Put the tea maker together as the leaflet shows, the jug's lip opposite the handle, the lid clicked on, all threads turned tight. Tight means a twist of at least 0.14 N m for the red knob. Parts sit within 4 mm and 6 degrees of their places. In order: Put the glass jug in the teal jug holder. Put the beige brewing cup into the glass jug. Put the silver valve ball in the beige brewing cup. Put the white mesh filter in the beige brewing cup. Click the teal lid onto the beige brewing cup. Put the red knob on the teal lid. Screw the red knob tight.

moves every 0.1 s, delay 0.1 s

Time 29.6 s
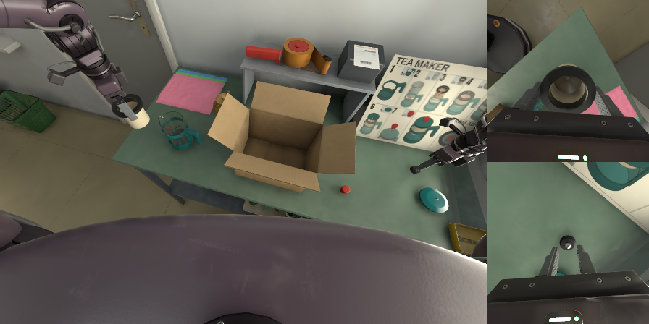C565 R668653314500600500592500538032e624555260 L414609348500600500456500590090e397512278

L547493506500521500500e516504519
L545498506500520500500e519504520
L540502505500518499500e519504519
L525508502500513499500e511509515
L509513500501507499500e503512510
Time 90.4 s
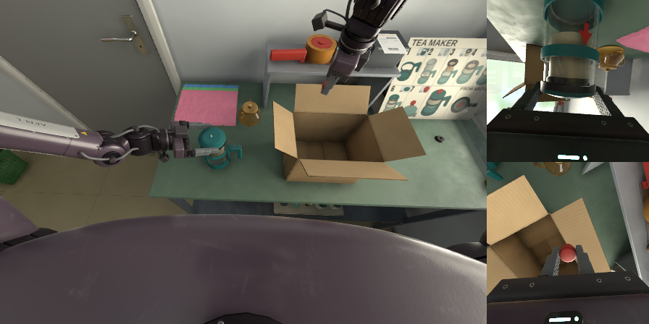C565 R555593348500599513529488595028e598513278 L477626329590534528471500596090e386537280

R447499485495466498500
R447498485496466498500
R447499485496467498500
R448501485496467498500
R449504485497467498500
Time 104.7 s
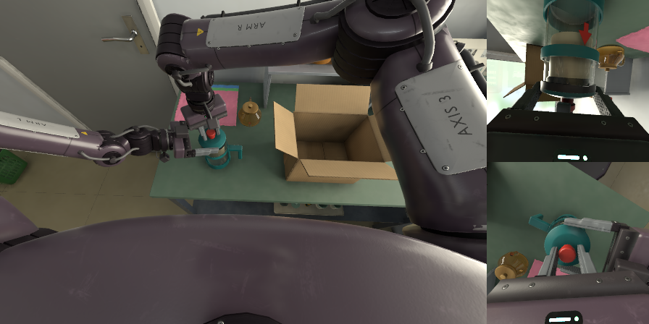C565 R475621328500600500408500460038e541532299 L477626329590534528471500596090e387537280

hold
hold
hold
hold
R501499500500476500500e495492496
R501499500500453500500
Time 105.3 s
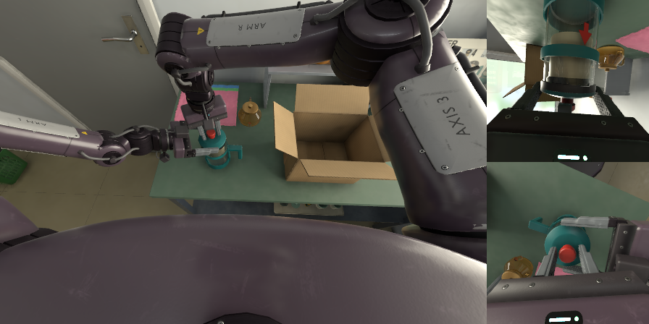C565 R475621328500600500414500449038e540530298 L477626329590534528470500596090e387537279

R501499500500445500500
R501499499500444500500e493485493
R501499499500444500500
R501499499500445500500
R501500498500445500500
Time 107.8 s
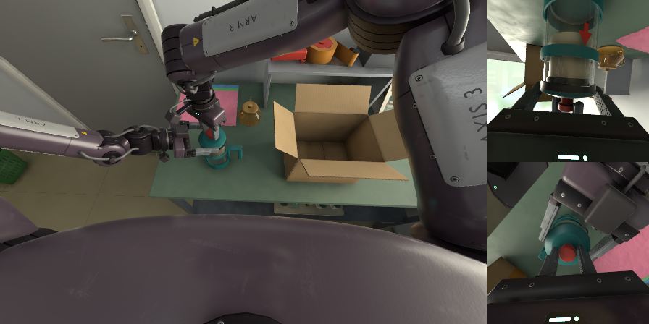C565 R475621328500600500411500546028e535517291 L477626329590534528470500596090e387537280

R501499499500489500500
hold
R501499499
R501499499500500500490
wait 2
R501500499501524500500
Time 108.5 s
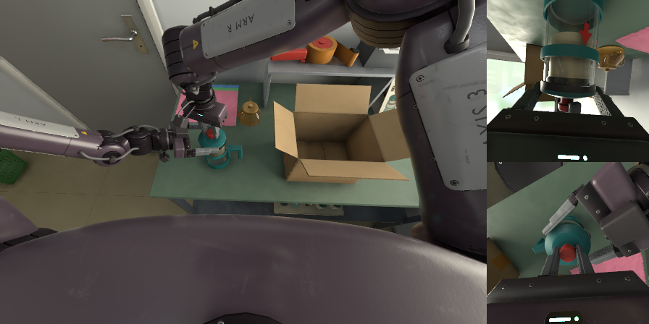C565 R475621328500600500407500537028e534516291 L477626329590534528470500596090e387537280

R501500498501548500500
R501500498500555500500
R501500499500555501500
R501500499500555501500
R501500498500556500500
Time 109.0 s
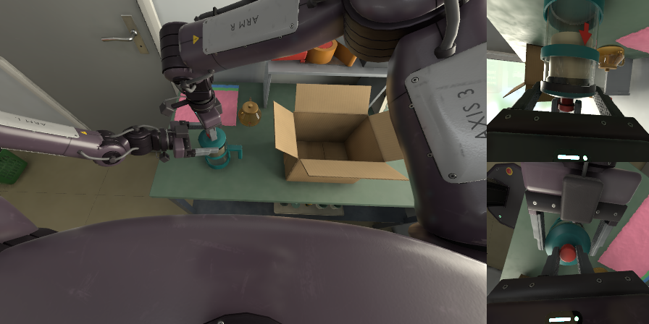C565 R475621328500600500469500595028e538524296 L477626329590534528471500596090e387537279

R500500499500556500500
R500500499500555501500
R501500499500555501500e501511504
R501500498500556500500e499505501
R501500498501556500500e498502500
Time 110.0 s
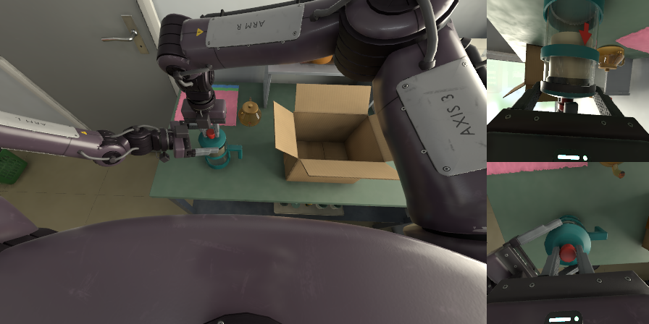C565 R475621328500600500597500476028e540530298 L477626329590534528471500596090e387537280

R501500499501556500500e499502500
R501499499501556500500e498502500
R501499499500556501500e498501500
R501499499500556501500e498502500
R501499499500555500500e498503500
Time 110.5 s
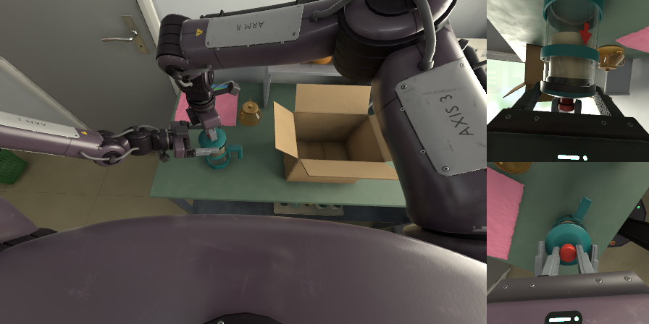C565 R475621328500600500526500403028e540530298 L477626329590534528471500596090e387537279

R501499498500555500500e498501500
R501499498501556500500e498501500
R501499499501556500510e498502500
R501499499500556501500e498501500
R501499499500552501500
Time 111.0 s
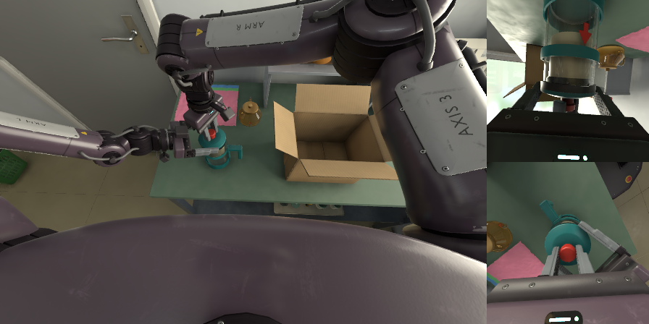C565 R475621328500600500429500430028e540530298 L477626329590534528471499596090e387537280

R501499499501532500500
R501500499500511500500
R501500498500502500500
hold
hold
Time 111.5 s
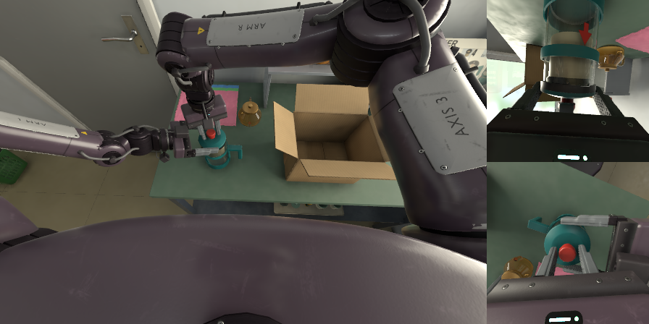C565 R475621328500600500407500463038e541532299 L477626329590534528470500596090e387537279

hold
R501499499500476500500e495491496
R501499498500452500500
R501499498500445500500
R501499499500445500500e492486493
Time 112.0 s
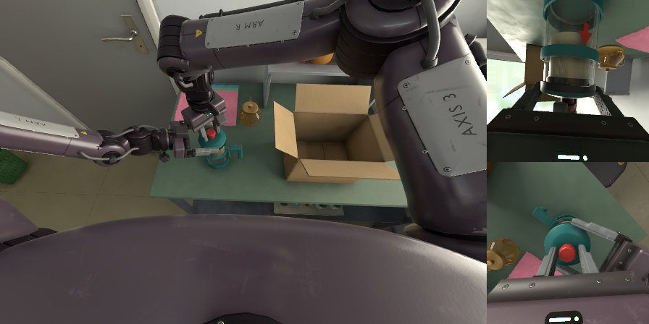C565 R475621328500600500441500419038e539527297 L477626329590534528471500596090e387537280

R502499499500444500500
R502499499500444500500
R501499499500445500500
R501499499500445500500
R501499498500444500500e495497497
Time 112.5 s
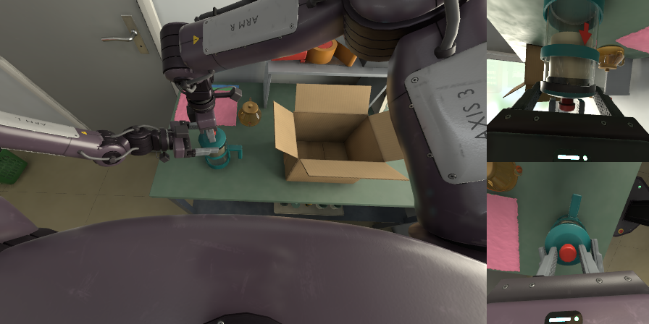C565 R475621328500600500542500409038e536520293 L477626329590534528471500596090e387537280

R501499498500444500500e500503501
R501499500500445501500e500504502
R501499499500445501500e499503501
R501500498500445500500e497500499
R501499498500444500500e496500499
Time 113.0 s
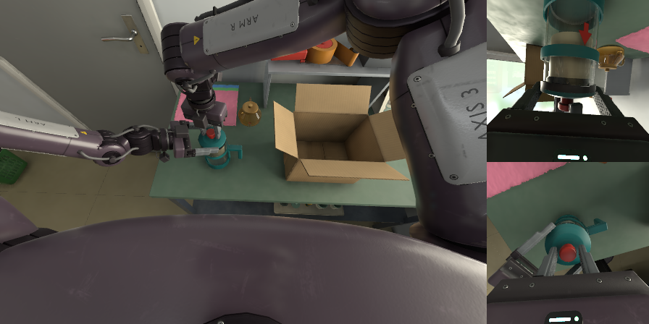C565 R475621328500600500600500492038e536520293 L477625329590534528470500596090e387537279

R501499499500444500500e497501500
R501499500501445500500e498502500
R501500499500445500500e499504501
R501499498500444500500e499503501
R501499499500444500500e499501500
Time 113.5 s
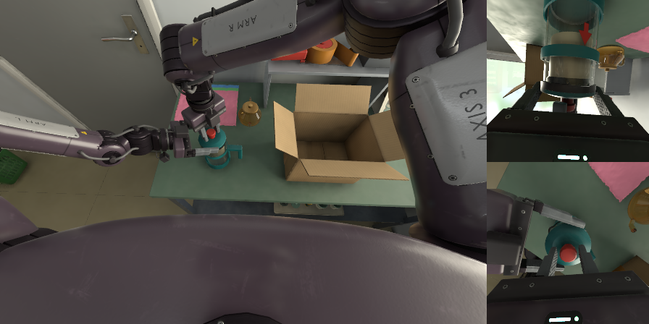C565 R475621328500600500556500583038e536520293 L477626329590534528470500596090e387537280

R501499499500444500500e498501500
R501499499500444500500e498501500
R501499499500445500500e498502500
R501499499500445500500e498502500
R501499499500444500482e498502500
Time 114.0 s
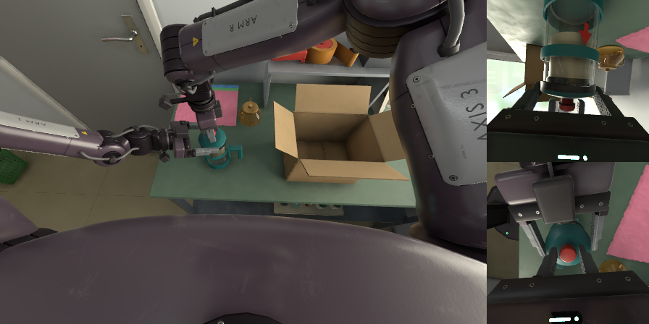C565 R475621328500600500454500589038e536520293 L477626329590534528471500596090e387537280

R502500498500444500500
R502500498500448500500
R501499499500468500500
hold
R501499499500499500500
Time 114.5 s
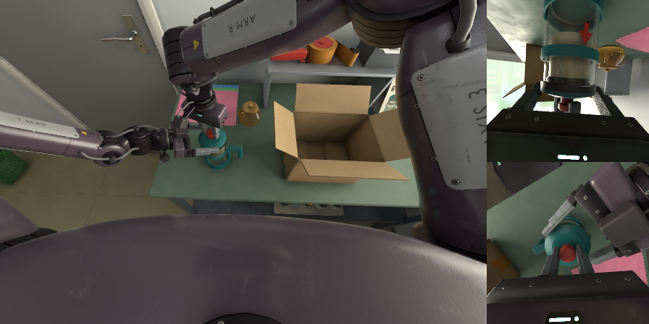C565 R475621328500600500407500537028e535516291 L477625329590534528470500596090e387537280

R501499499500500500500
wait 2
R501499499500524500500
R501500499500547500500
R501500499500555500500
R502500499500556500500
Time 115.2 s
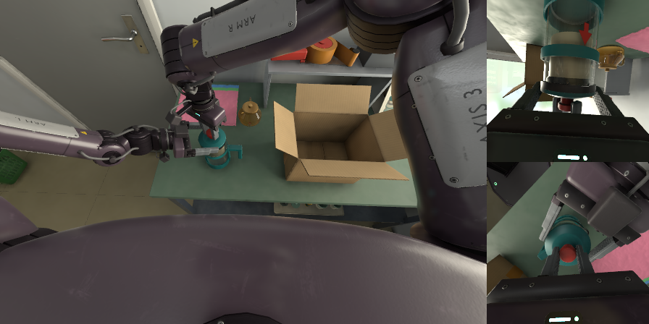C565 R475621328500600500433500574028e536521294 L477625329590534528471500596090e387537279

R502500499500556500500
R501500498500555500500
R501499498500555500500
R501499498500556500500
R501499498500556500500e502512504
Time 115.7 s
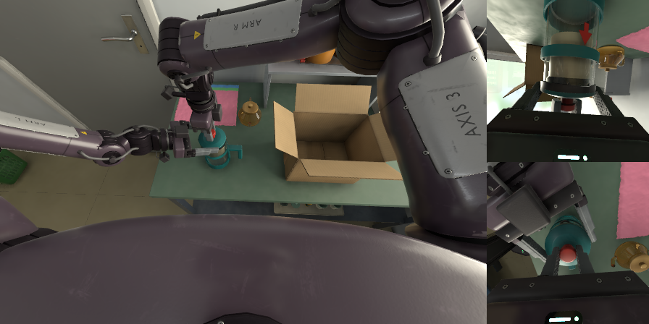C565 R475621328500600500532500595028e540529298 L477625329590534528471500596090e387537279

R501499498500555500500e499504501
R501499498500555500500e499502500
R501499498501556500500e499502500
R501499498500556500500e497499499
R501499498500555500500e497499499
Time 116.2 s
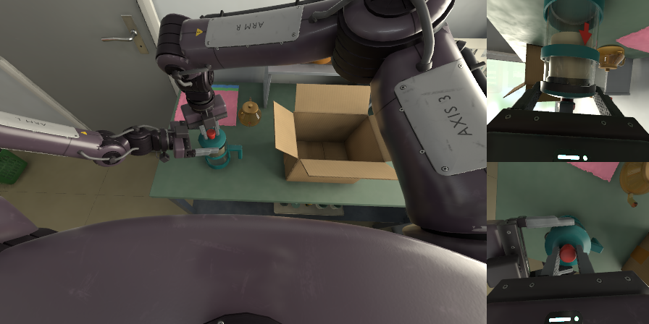C565 R475621328500600500598500518028e540530298 L477626329590534528471499596090e387537279

R501499498501555500500e499502500
R501499498501556500500e498500499
R501499498500556500500e497500499
R501499498500556500500e497502500
R501499499500556500500e498502500
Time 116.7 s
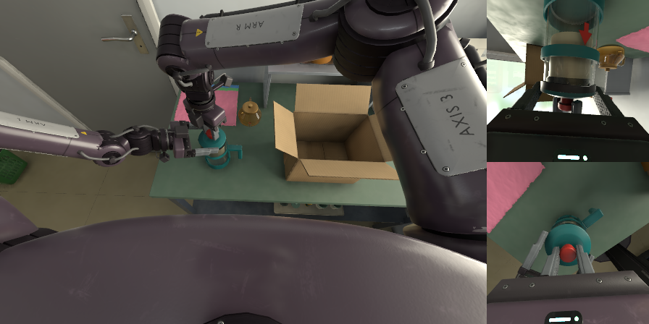C565 R475621328500600500564500423028e540530298 L477626329590534528471500596090e387537279

R501499499500556500500e497500499
R501499498501555500500e498502500
R501499498501555500500e497502500
R501499499500556500500e497500499
R501499499500556500510e497500499
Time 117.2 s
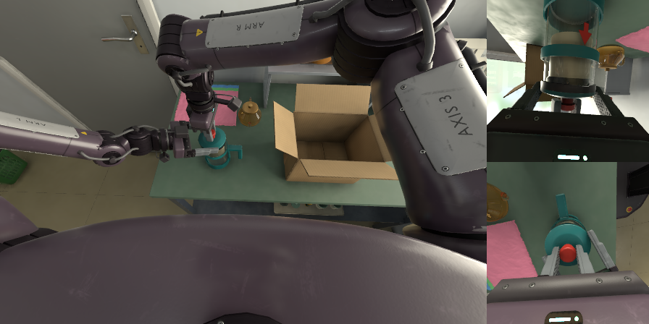C565 R475621328500600500464500407028e540530298 L477625329590534528471500596090e387537279

R501499499501556500500e498502500
R501499499501552500500
R501499499500532500500
R501499499500511500500
hold
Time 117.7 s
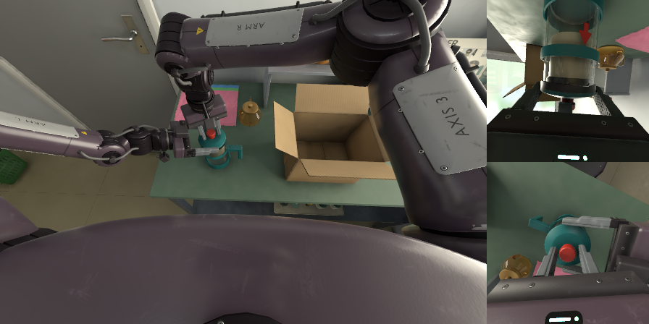C565 R475621328500600500407500463038e540532299 L477626329590534528470500596090e387537279

hold
hold
hold
R502500499500476501500e498491497
R502500498500451501500
R502499498500443500500
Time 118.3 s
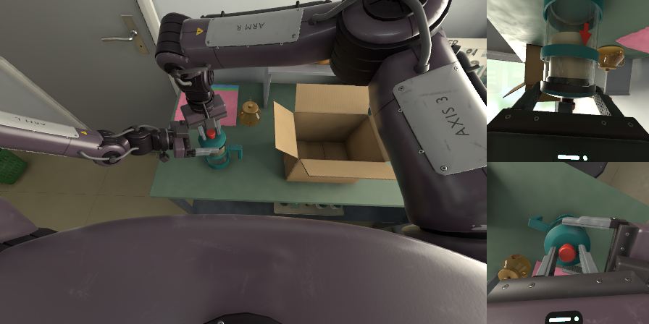C565 R475622328500600500420500441038e540529298 L477626329590534528470500596090e387537279

R501499499500443500500
R500499499500443501500e492485492
R501499499500442501500
R502499499501442500500
R501499499501443500500e493492495
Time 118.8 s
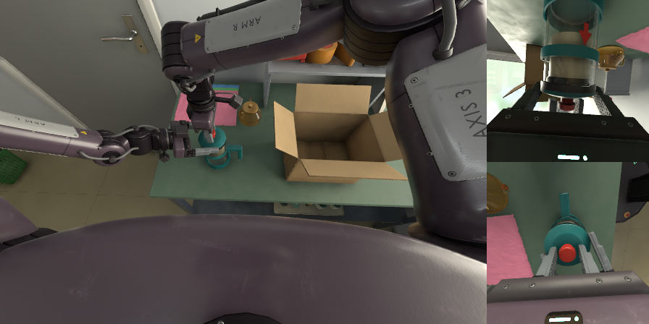C565 R475621328500600500516500401038e537520294 L477625329590534528471500596090e387537279

R501499498500443500500e495498498
R501499499500442500500e498502500
R501500499500442500500e499504501
R501499499500443500500e499504501
R501499499500443501500e499502501
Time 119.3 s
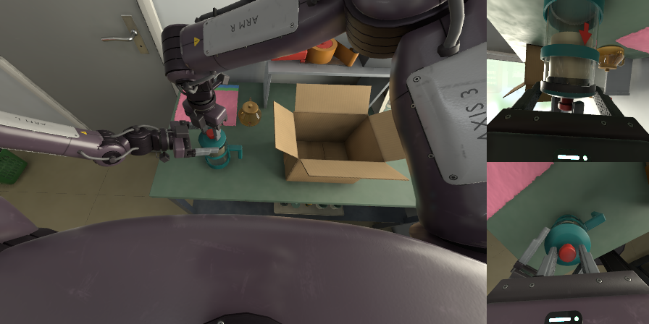C565 R475622328500600500595500470038e536520293 L477626329590534528470500596090e387537279

R501499499500443501500e500502501
R501500499501442500500e498502500
R501500498501442500500e497501499
R501499498500442500500e497500499
R501499499500443500500e497501500
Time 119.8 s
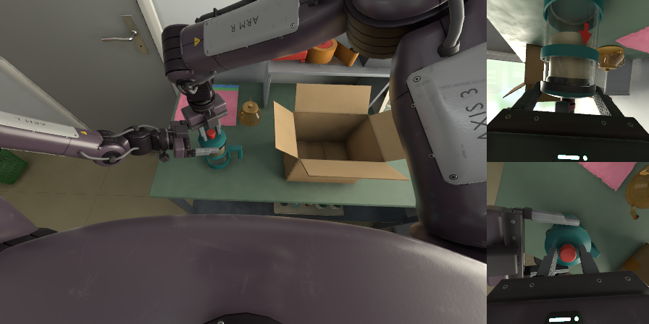C565 R475621328500600500570500571038e537520293 L477625329590534528470500596090e387537279

R501499499500443500500e498502500
R501499499500443500500e498502500
R501499499500442500500e500503501
R501499499500442500482e498501500
R501499499500443500500e498500499
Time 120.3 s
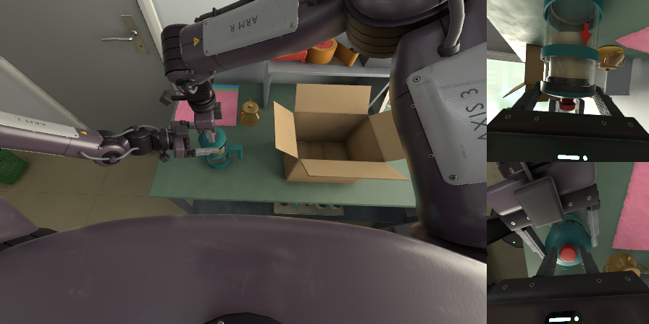C565 R475621328500600500469500595038e536520293 L477626329590534528470500596090e387537280

R501499499500447500500
R502500499500467500500
R502500499500488500500
hold
hold
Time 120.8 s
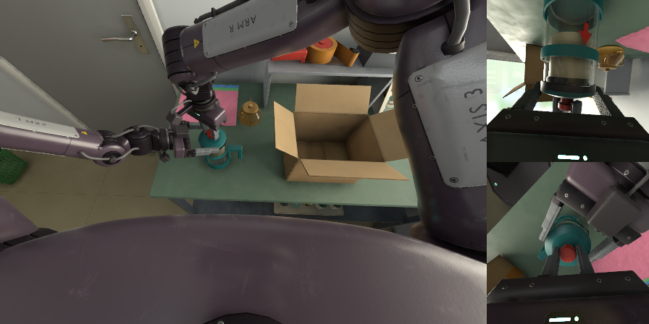C565 R475621328500600500419500558028e535518292 L477626329590534528470500596090e387537280

R501499499500501500490
hold
hold
R501500498501523500500
R501500498501545500500
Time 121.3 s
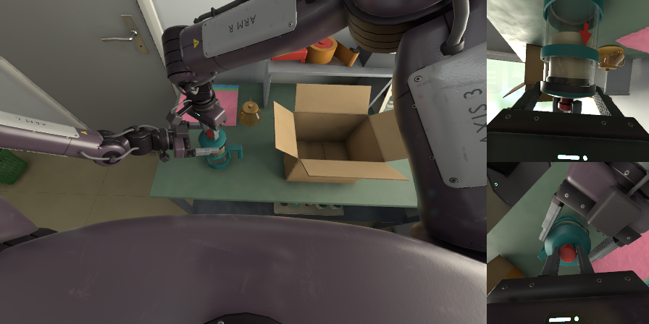C565 R475621328500600500428500570028e536519293 L477626329590534528471500596090e387537280

R501500499500552500500
R502500499500553500500
R502500499501554500500
R502500498500554500500
R501500498500553500500
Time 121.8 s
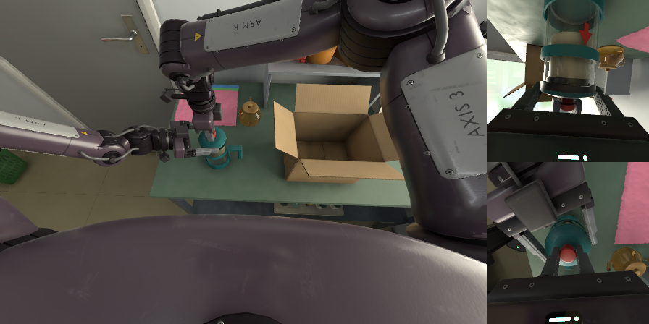C565 R475621328500600500521500598028e539527297 L477626329590534528471500596090e387537280

R501500498500553500500
R501500498500553500500e500508502
R501500498500553500500e498500499
R501500498500553500500e498502500
R501500498500554500500e498502500
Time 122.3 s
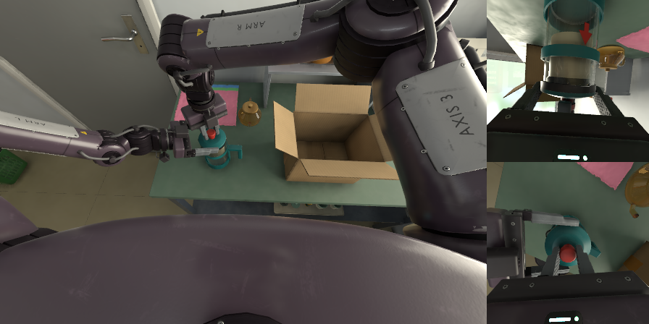C565 R475621328500600500594500534028e540531299 L477625329590534528471499596090e387537280

R501500498500554500500e497499499
R501500498500553500500e498502500
R501500498500553500500e498502500
R501500498500553500500e497499499
R501500498500553500500e497500499
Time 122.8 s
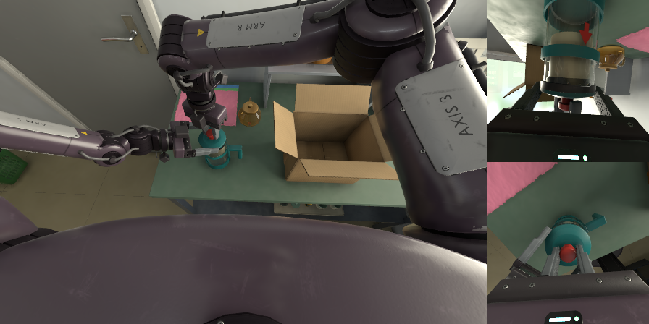C565 R475622328500600500578500437028e540530298 L477626329590534528471500596090e387537280

R501500498500554500500e498502500
R501500498500554500500e499502500
R501500498500554500500e498502500
R501500498500553500500e498502500
R500500499500550500500e497498498
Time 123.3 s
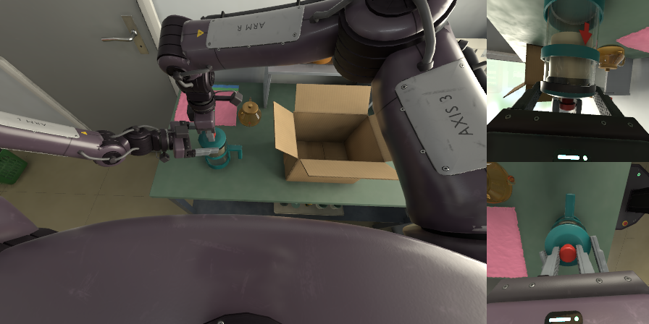C565 R475622328500600500488500401028e540531298 L477626329590534528471500596090e387537280

R501500499500531500500
R501499499501511500500
hold
R501500499
R501500499500504500500
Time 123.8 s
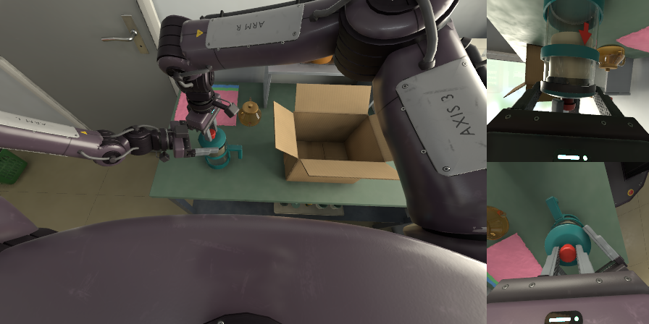C565 R475622328500600500461500408028e540530298 L477626329590534527471500596090e387537280

R501500499500523501500e499504501
R500500499500539501500e499501500
R500500499500529500500
R501500499500512500500
hold
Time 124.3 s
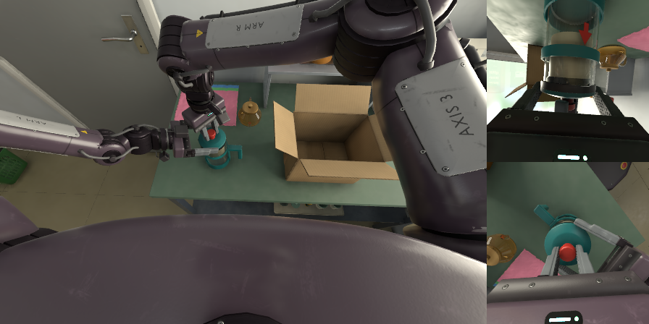C565 R475622328500600500430500429028e540530298 L477626329590534526473500596090e387537280

hold
R501499498500502500518 L501499500500497500518
hold
hold
hold
